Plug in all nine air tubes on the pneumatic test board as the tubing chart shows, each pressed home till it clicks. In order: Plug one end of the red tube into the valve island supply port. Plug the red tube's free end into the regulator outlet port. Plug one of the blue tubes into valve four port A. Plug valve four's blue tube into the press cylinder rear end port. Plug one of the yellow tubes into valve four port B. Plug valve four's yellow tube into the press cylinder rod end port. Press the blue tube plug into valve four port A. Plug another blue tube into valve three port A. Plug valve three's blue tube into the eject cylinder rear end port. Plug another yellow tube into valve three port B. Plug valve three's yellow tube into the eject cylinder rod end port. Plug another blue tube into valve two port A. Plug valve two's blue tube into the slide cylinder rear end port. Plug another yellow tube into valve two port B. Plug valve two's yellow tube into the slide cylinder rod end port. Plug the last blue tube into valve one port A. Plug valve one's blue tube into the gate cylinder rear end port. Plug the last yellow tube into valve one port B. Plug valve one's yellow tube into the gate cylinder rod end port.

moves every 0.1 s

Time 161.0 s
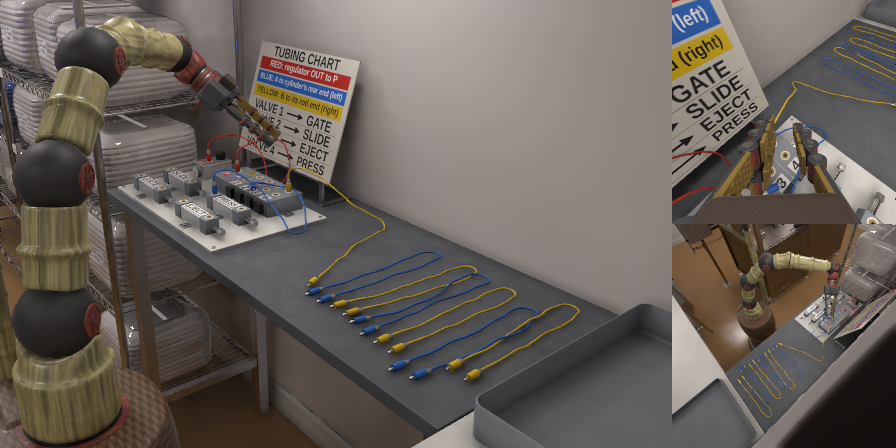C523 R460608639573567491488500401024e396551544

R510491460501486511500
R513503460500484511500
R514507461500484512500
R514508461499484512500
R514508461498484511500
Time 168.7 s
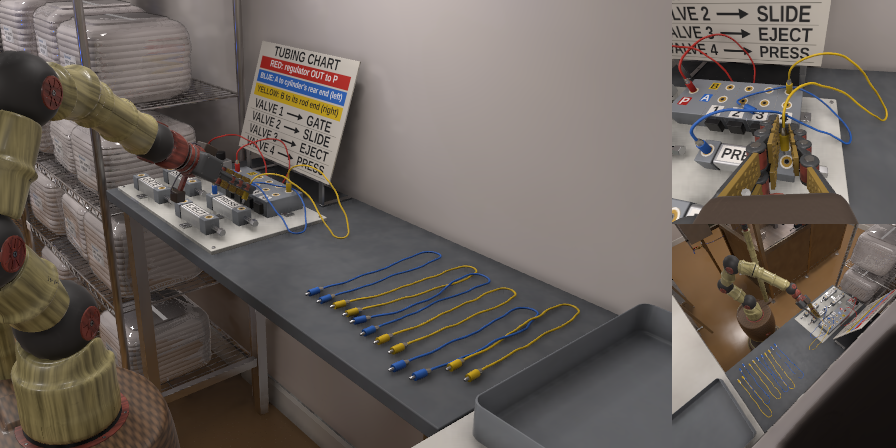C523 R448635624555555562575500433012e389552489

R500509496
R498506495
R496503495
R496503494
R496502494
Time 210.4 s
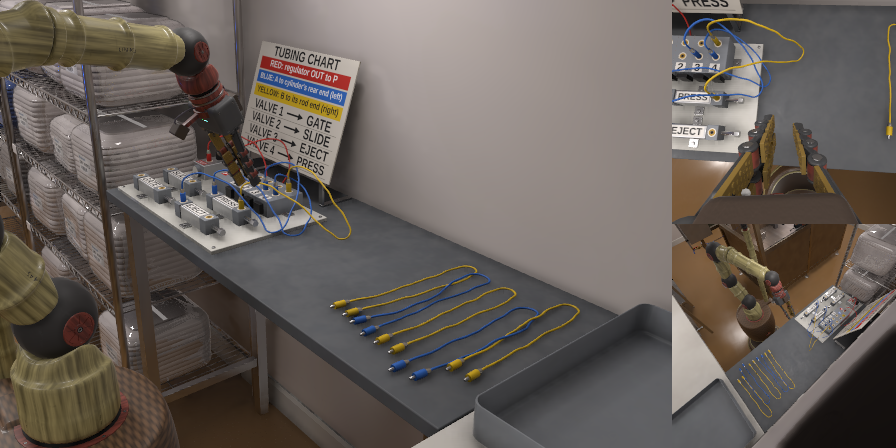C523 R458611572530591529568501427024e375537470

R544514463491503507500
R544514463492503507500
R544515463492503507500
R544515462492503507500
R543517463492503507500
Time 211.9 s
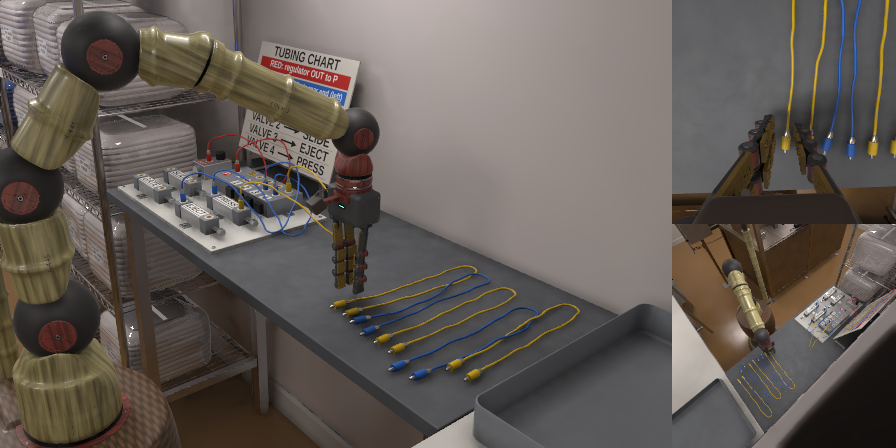C523 R507647532500600501561501421024e416540498

hold
hold
hold
hold
R498500498500502500500
R497501496500505500500
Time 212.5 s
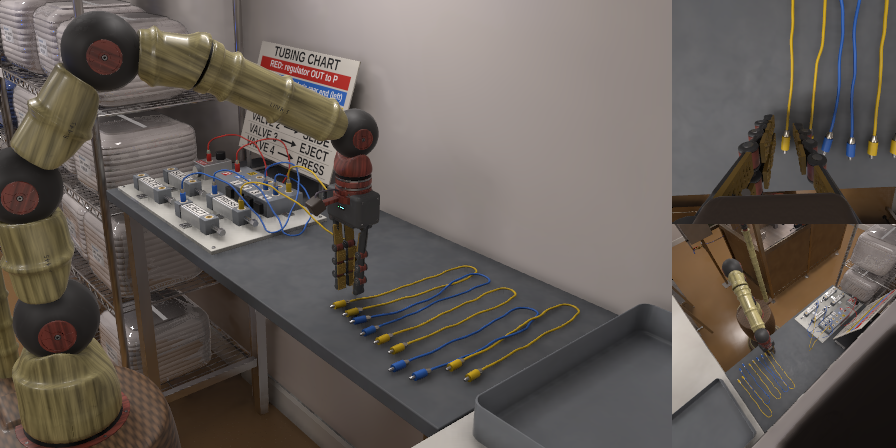C523 R507647532501600500560500420024e416540498

R496504494500508500500
R495507493500509500500
R494512494500507500500
R495514496
R496510498
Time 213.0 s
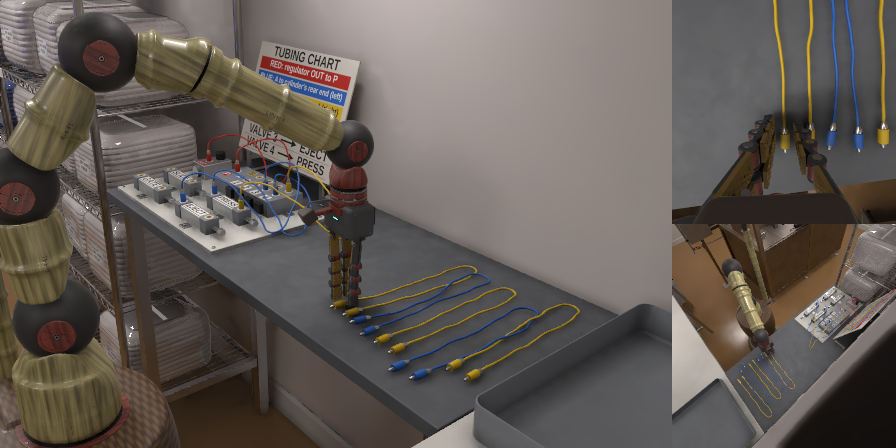C523 R505653530500600500551500414024e415540497

hold
R499498499
R499498499500500500483
hold
hold
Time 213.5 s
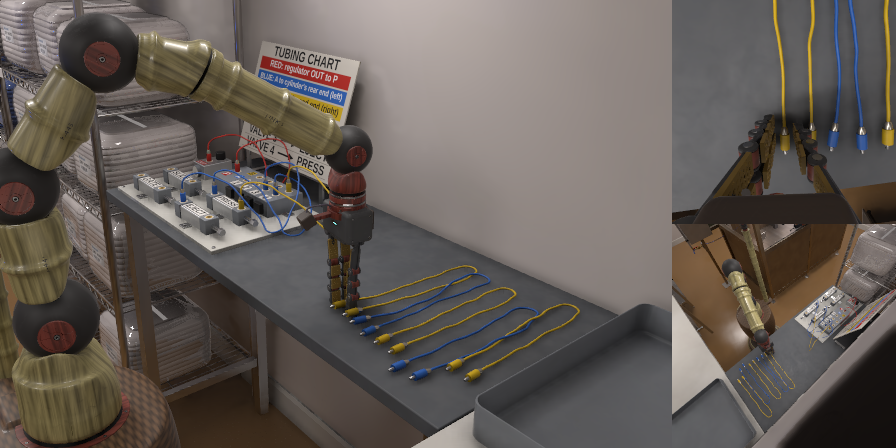C523 R504654529500600500551500414024e415540497

hold
hold
hold
hold
hold
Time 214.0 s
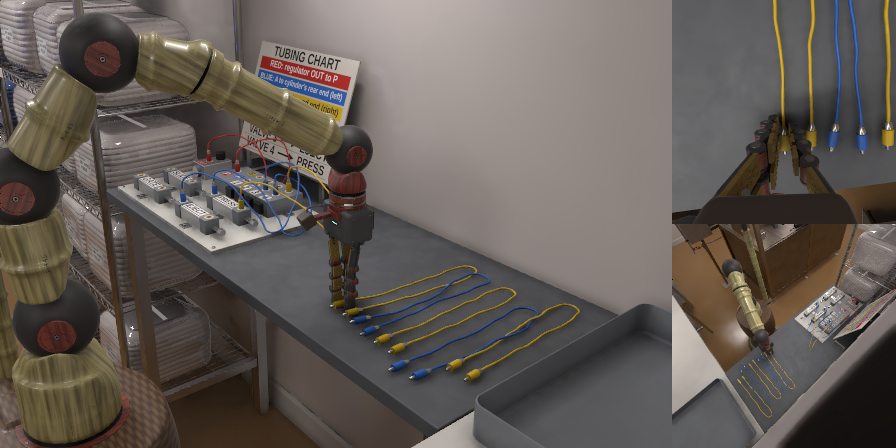C523 R504654529500600500551500414012e415540497

hold
hold
R499490500500500499500
R499480502501500498500
R498465504502500497500
R497455506503501497500
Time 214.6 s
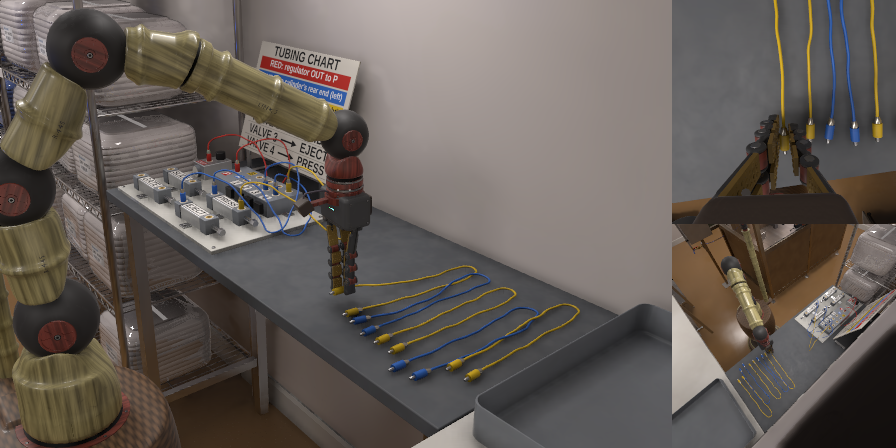C523 R504645531503600502551500414011e411539496

R497445508503501496500
R496443511503501495500
R493444518503501494500
R491448525504501493500
R489455535504501493500
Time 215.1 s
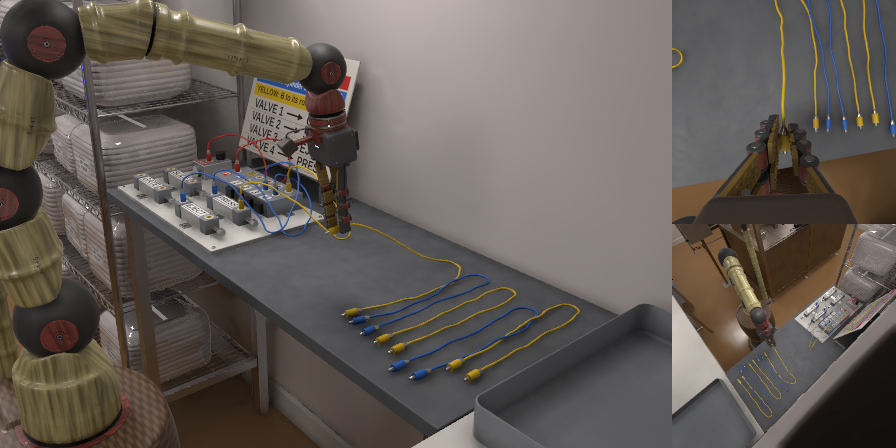C523 R501618539514599507549499413011e399535492

R486465543505501493500
R485475550505501493500
R484482554505501492500
R483487555505501492500
R483489556506501492500
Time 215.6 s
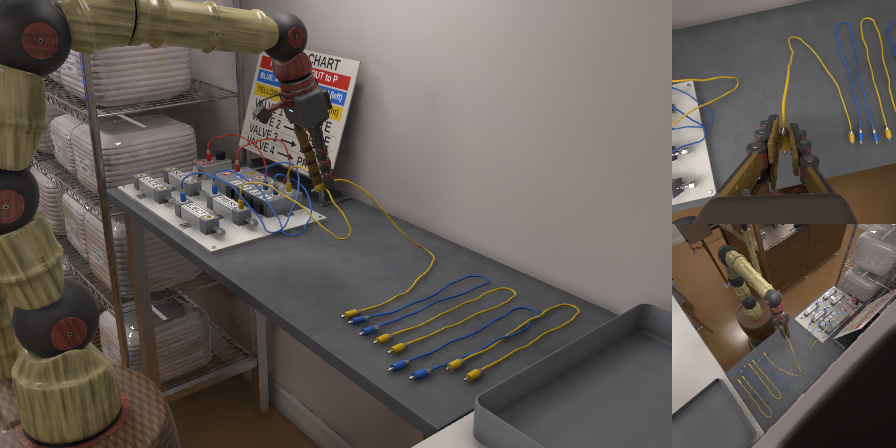C523 R494608566527595513547499412011e394534491

R483489555506500493500
R483490555505500493500
R484490555505501492500
R484489555505501492500
R483489554505501492500
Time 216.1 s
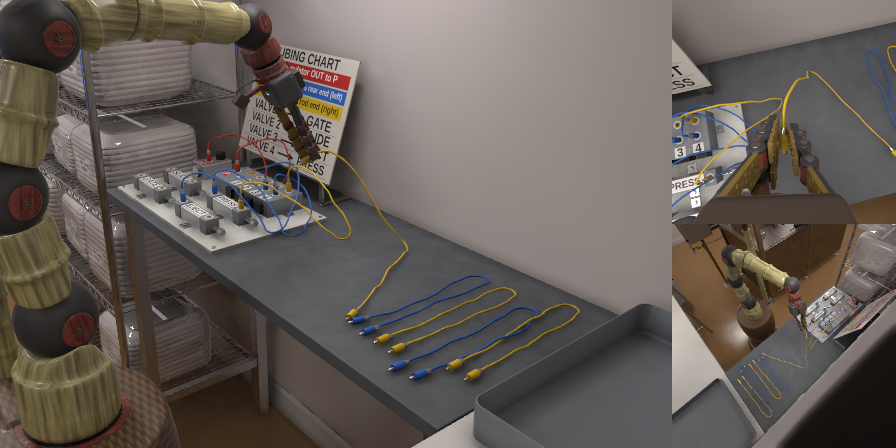C523 R485603594540590519545499411012e395534496

R483489555505500492500
R484490555505500492500
R484490555505500493500
R484489555505501493500
R484489554505501492500
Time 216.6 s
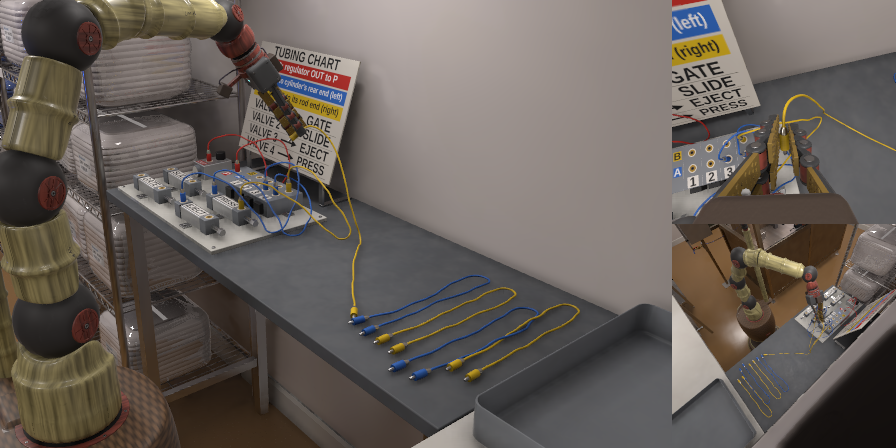C523 R478598622552582524543499410012e399536509

R483489554505501491500
R483491554505500491500
R484497554505500491500
R485507551505501491500
R487524542505501490500
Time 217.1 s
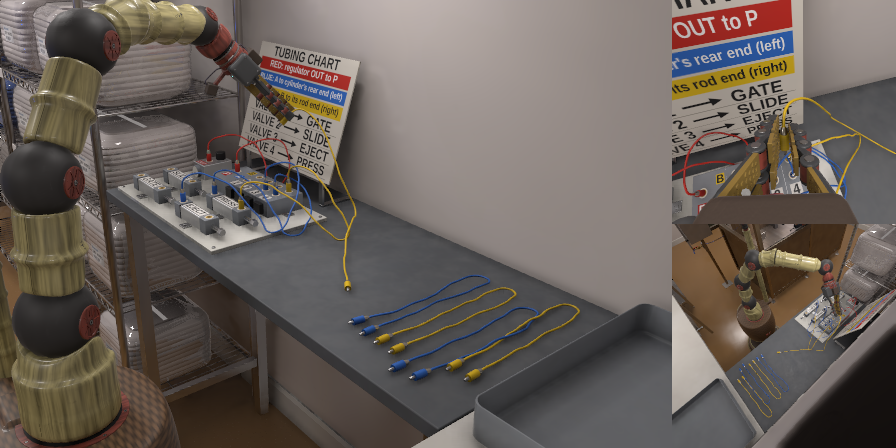C523 R470598650564572528541499409012e399542527

R490539531505501490500
R494551516505500491500
R497555505504500492500
R499554498503500494500
R499550496503500495500
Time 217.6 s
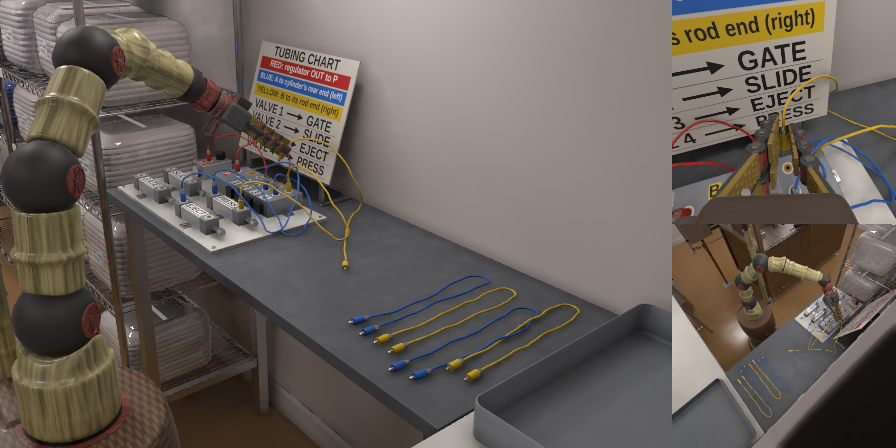C523 R467623657573560531540500408012e398549536

R500539497502500496500
R500527497
R500512497
hold
Re500507504
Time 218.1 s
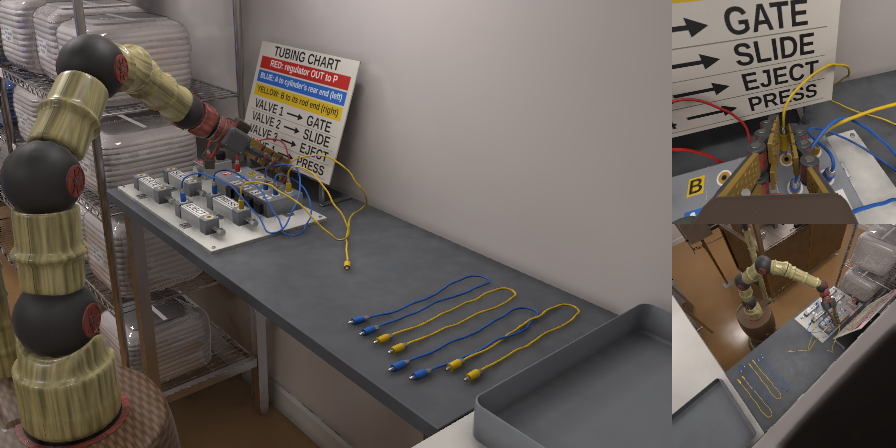C523 R467633656575558532540500408012e398553538

hold
hold
R500498499
hold
R501500499
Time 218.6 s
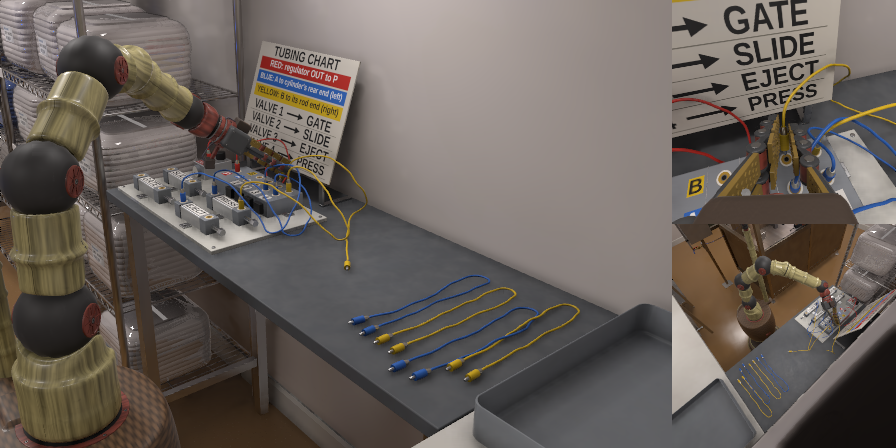C523 R467633656575558532540500408012e398553538

R502505499
R501508498
R499507497501500499500
R496504496
R495503496
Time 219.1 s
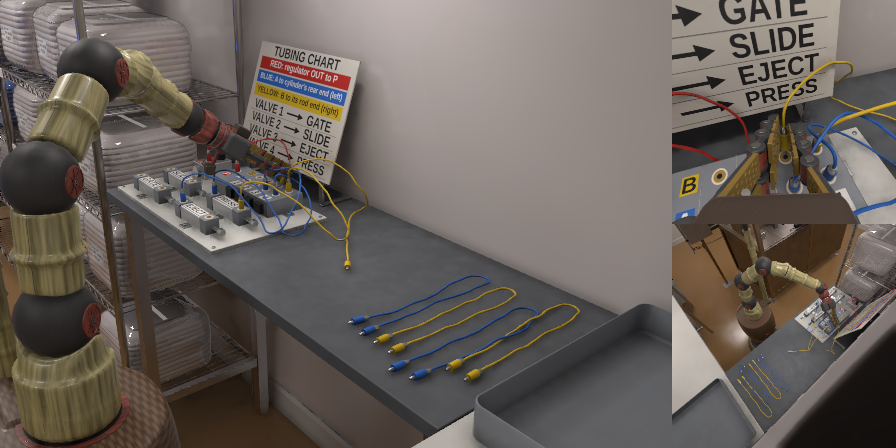C523 R467636656575557533540500408012e398554539

R494504496
R494502496
R492502495
R490501495
R490502494
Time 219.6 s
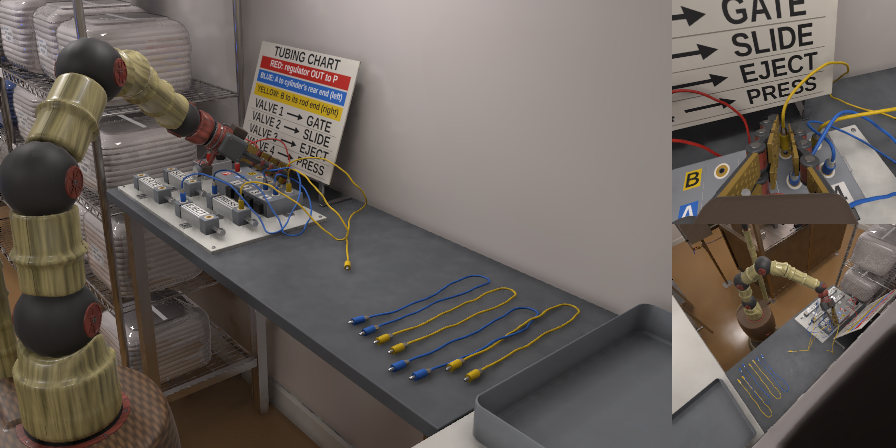C523 R465636655576556533540501408012e397554538

R491503494
R494505495
R497508497
R499511498
R500513498
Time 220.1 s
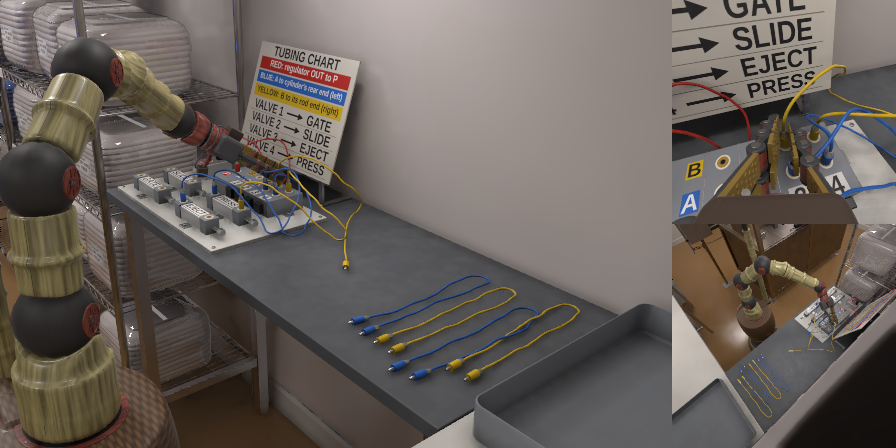C523 R463637654576556533540501408012e396554538

R499513497
R499513497
R498509497
hold
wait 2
R499504498
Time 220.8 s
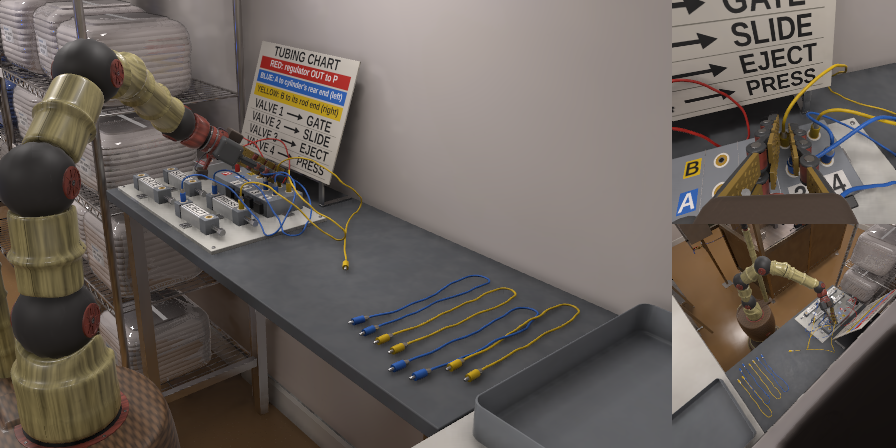C523 R463638654576556533540501408012e396555538

R500499498498500502512
hold
R500498498
hold
hold
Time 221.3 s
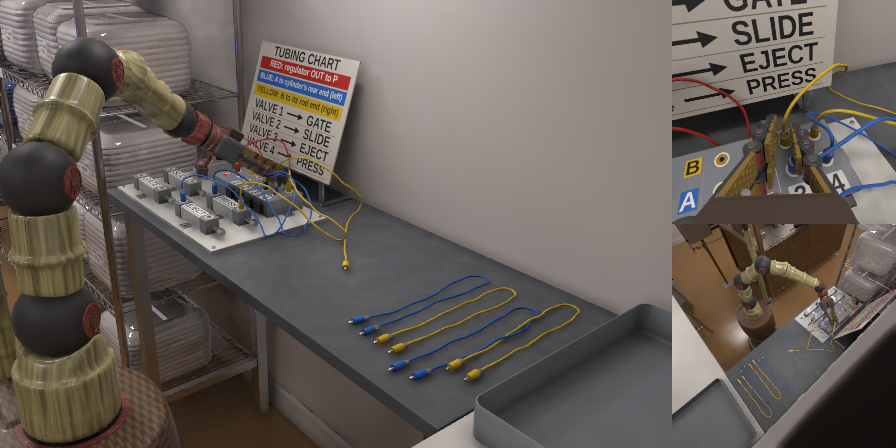C523 R463638654575558532540500408020e396554538

hold
R499498498
R494492496
R489484494
R486469491
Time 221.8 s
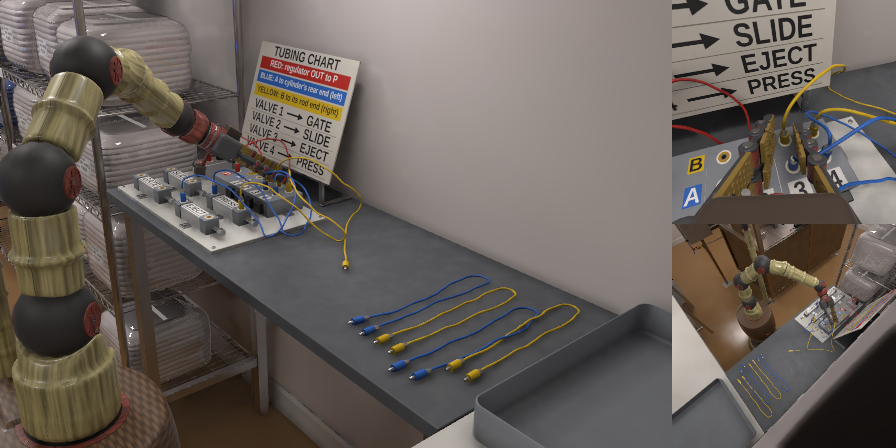C523 R461636653575558532540500408024e396553536

R485456488500500501500
R487445486500501503500
R491442485499501504500
R495441485498499504500
R498443482497497505500
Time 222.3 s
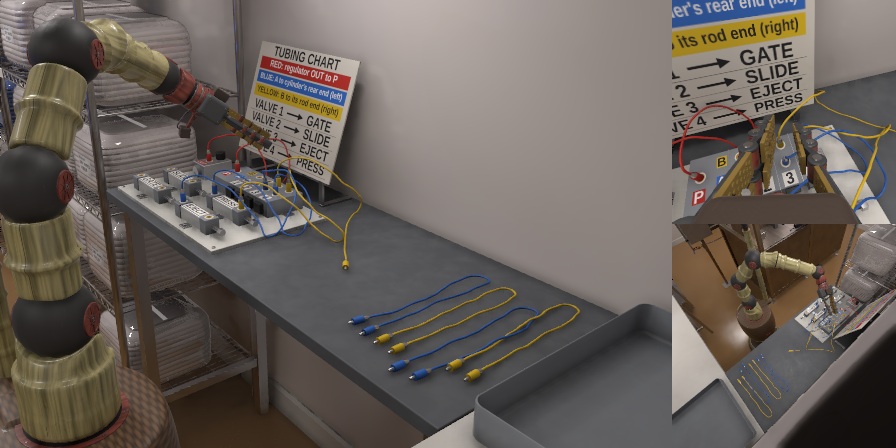C523 R456614648573560532540500408024e393544524

R506453473496494508500
R514467465494489511500
R521488461493486512500
R525503462493484511500
R526514464493484510500
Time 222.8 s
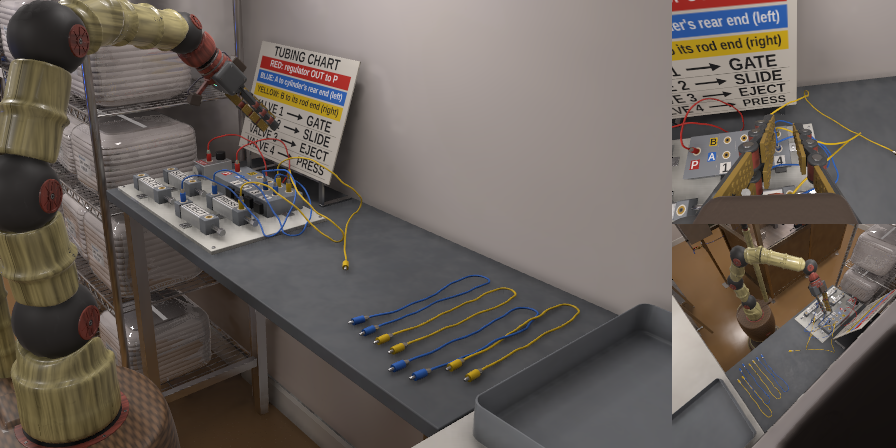C523 R463599631554575537557500418024e394537506

R526516465492484510500
R526517465491484510500
R526518465490484509500
R526517465490483508500
R525518465490483508500
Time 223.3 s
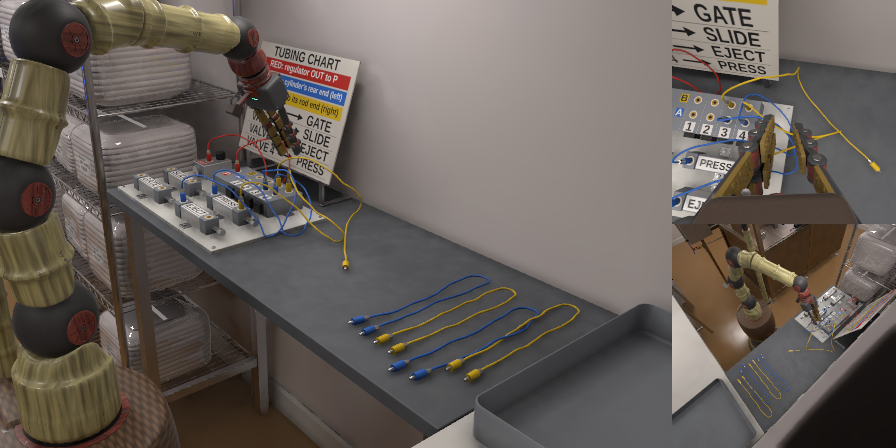C523 R476609614530588537578500437024e398536502

R525517465490484507500
R526518465489484506500
R525518465488483505500
R525520465487483505500
R525523465487484504500
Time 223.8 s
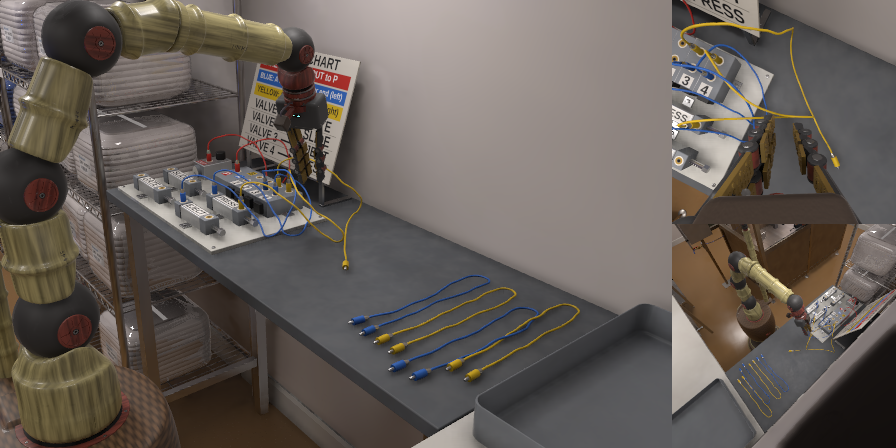C523 R487617599512595527592500460024e408537507

R525528465487484504500
R525535465487484503500
R524540466488485502500
R521543469489487501500
R517542473491489500500
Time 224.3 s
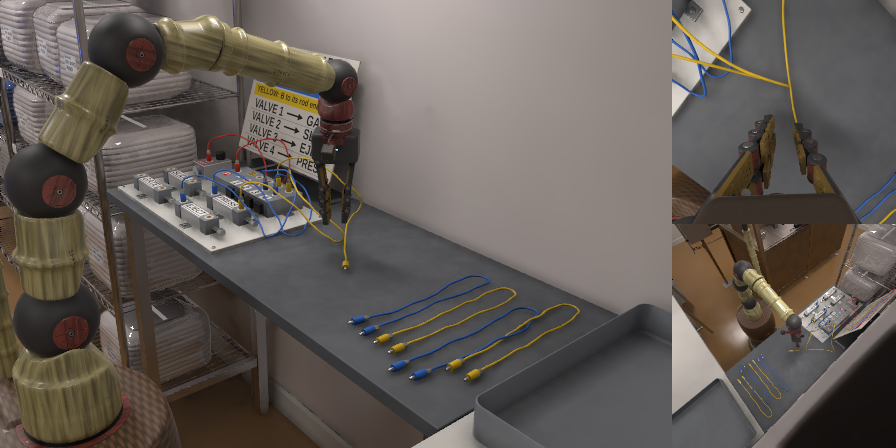C523 R501636581500600507599501488024e421542513

R512533480493492499500
R508522486496495499500
R504510492
R501503496499499500500
hold
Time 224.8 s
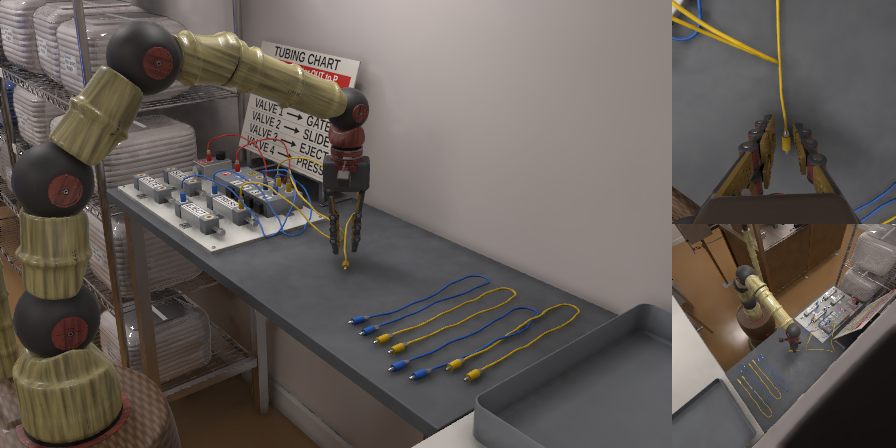C523 R505647575500600500600500496024e425545515

hold
hold
R500505496
R500510492
R500515489
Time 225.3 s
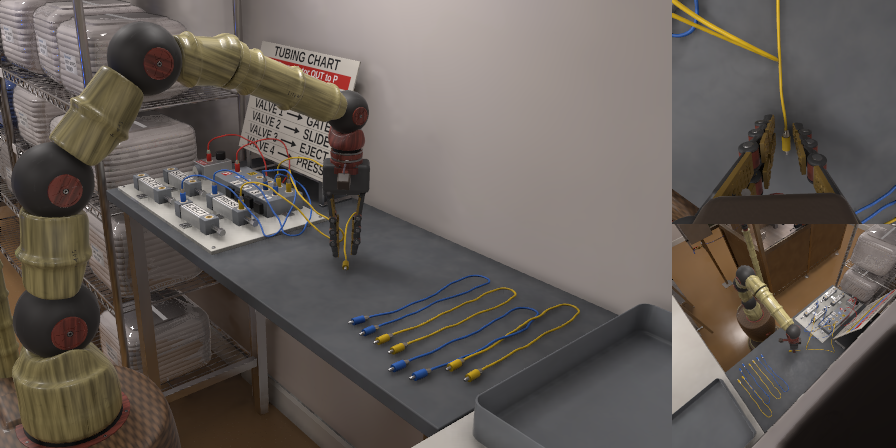C523 R505650574500600500600500496024e426545515

R500513489
R500509492
hold
hold
R500498499500500499483
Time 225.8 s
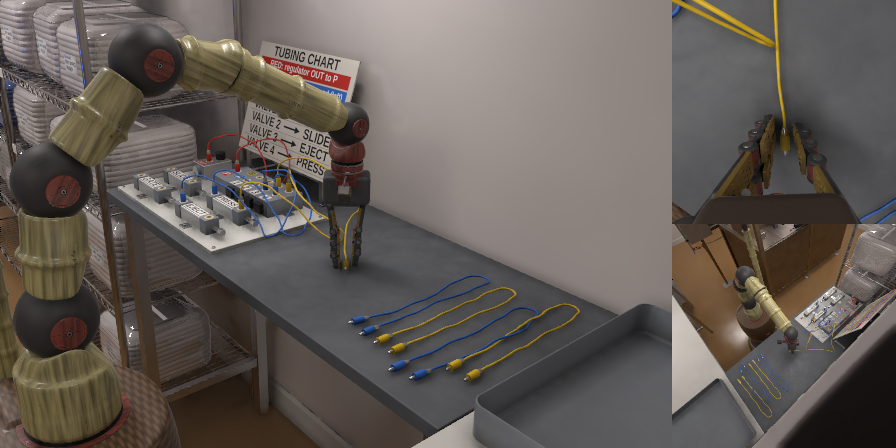C523 R505654572500600500600500496024e426546514

hold
hold
R499499499
hold
hold
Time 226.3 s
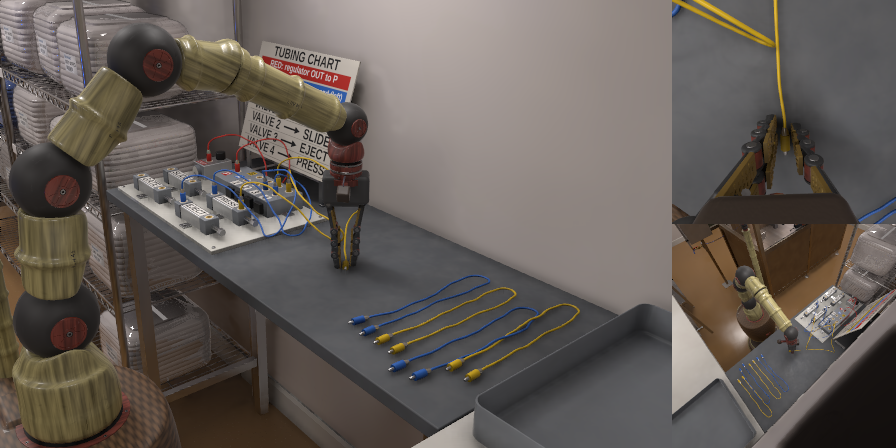C523 R505654572501600500600499496015e426546514

hold
hold
hold
hold
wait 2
R499490499501501500500
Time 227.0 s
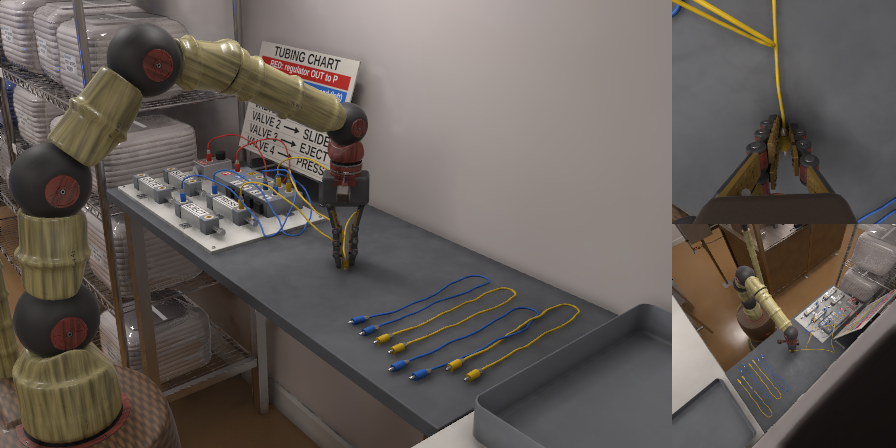C523 R505654572501600500600499496011e426546514

R498480500503502500500
R496464501505503500500
R493453501506504500500
R491444502508506500500
R489441504509506500500
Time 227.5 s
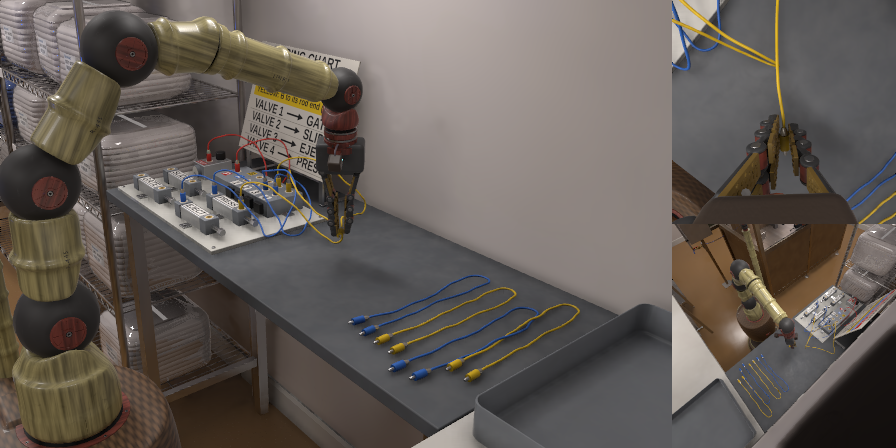C523 R502633573502599510599499489011e418541508

R484443507510507499500
R478446511510507499500
R468454515511508498500
R461460520512508498500
R454470523513509498500
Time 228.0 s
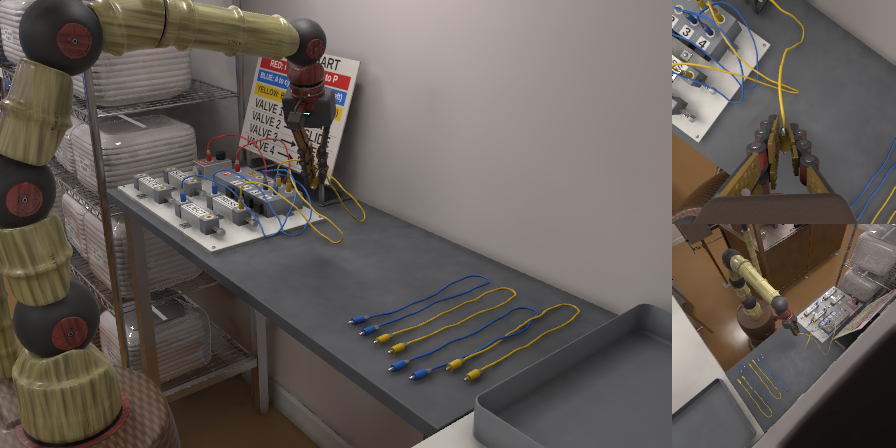C523 R487610581508596528597499476011e402535498

R451476525512508498500
R449481526512508497500
R449482527512508497500
R449483526512508496500
R449483526512508496500
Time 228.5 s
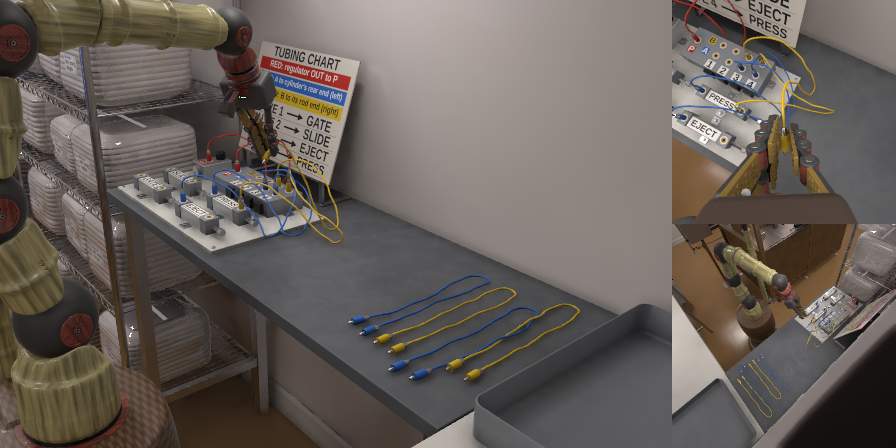C523 R462601594520588544592498461011e385534484

R449484526512508496500
R449485526512508496500
R449493527512509494500
R450503525513509493500
R458522521513509493500
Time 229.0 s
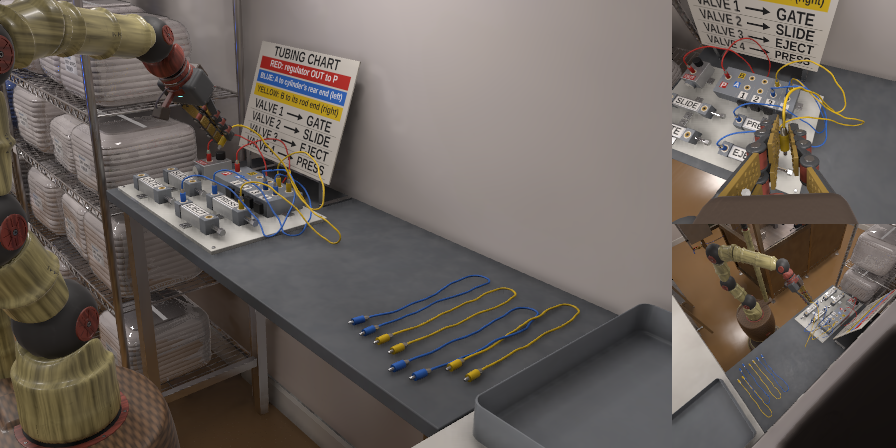C523 R438599608537574556584498446011e383536470

R469538514513508493500
R481553507511507494500
R490557502510506494500
R496556498508506495500
R498552497506505495500
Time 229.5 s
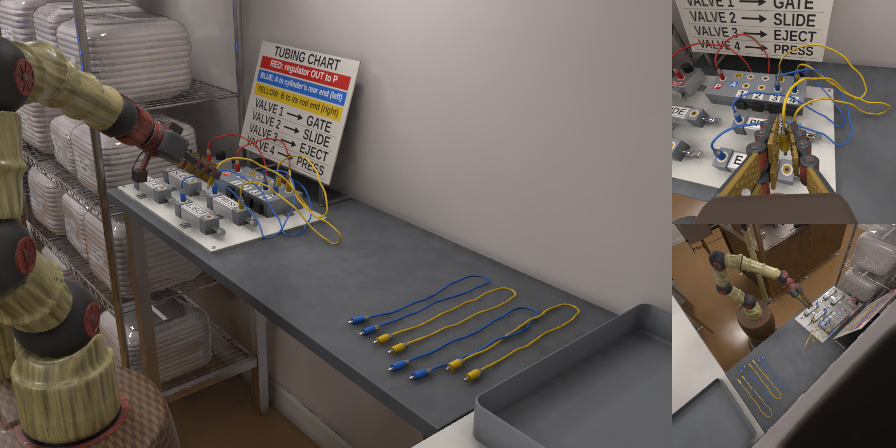C523 R431624611552559562577500436011e387544471

R499540498505504496500
R499527499503502497500
R500513498
hold
R500499498501500500500
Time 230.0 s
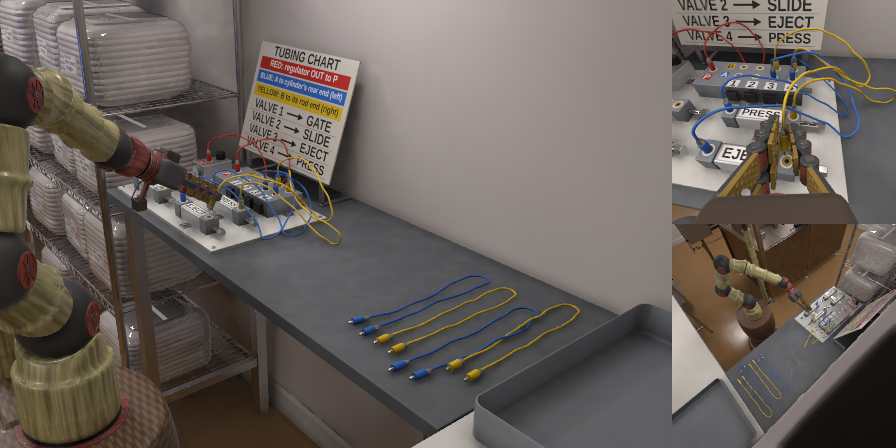C523 R431634611555555562575500434011e388550474

hold
hold
hold
R501504499
R502509498
R500510497
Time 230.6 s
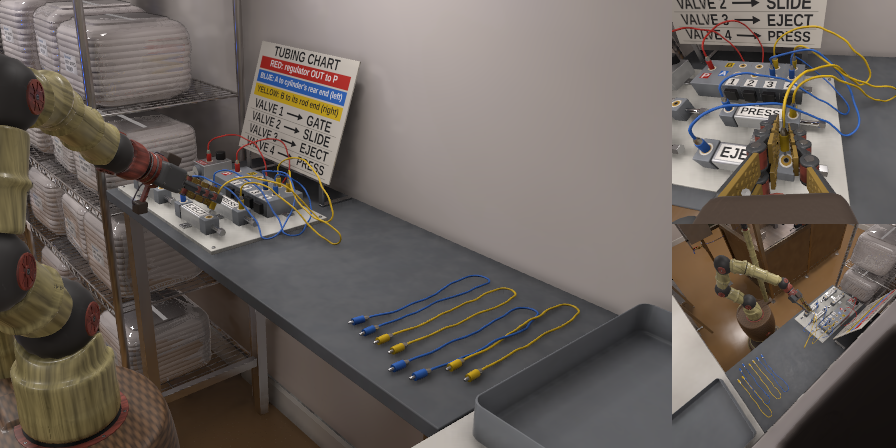C523 R431637611555555562575500433011e388551475

R498505496
R497503495
R496504494499500500500
R496503494
R495502492
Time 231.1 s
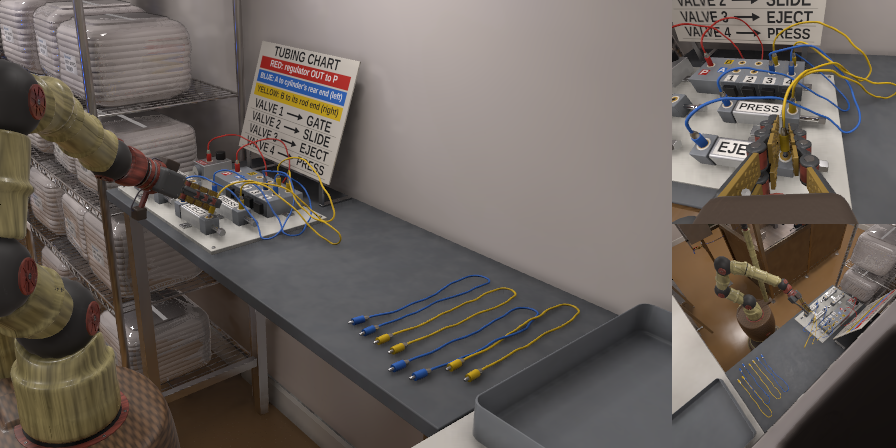C523 R430638610556554563575500433011e388552474

R494501491
R493501490
R494502491
R496503493
R498505495
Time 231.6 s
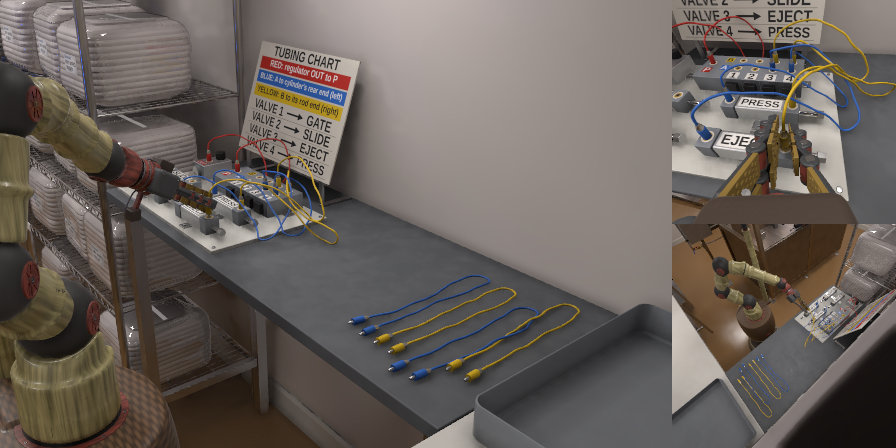C523 R428638607556554563575500434012e389553471

R499508496
R500510497
R500511497
R500511496
R499508496
